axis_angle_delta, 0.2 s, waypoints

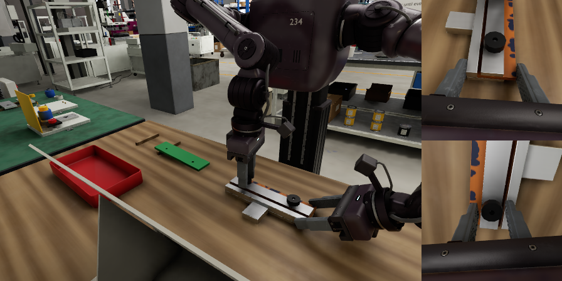R 468 89 894, 0 0 -100, 98 19 0, 35. L 470 244 869, 0 -85 -53, -100 0 0, 63. Base. Camera 894 366 1240, -67 -60 -43, -65 76 -5

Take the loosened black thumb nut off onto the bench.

right position: 0.1 -0.1 -0.1; rotation: 0.00 0.00 -1.00 26.5
left position: 0.0 0.0 0.0; rotation: 0.31 -0.70 0.64 0.1; gripper: 4.8
base: 0.0 0.0 0.0
